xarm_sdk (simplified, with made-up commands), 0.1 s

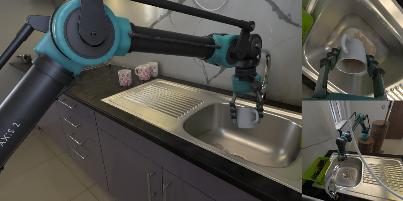R 949 354 77, 14 -6 -99, -95 26 -15, 64. Camera 614 -264 441, 0 91 -41, 100 -2 -5
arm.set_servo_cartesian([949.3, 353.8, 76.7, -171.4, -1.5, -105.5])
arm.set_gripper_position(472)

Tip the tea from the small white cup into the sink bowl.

arm.set_servo_cartesian([947.3, 356.7, 79.1, -174.0, 6.1, -109.5])
arm.set_gripper_position(401)
